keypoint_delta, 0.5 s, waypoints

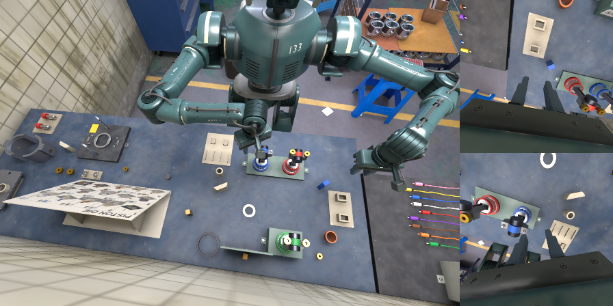R 50 666 320, 0 100 0, -91 0 -40, 36. L 407 665 226, 1 100 1, -99 1 13, 32. Base. Camera 1697, -3 91 41, 100 4 0

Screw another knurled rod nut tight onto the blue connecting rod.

R302522500500499500499499503 L500499500 B500500500
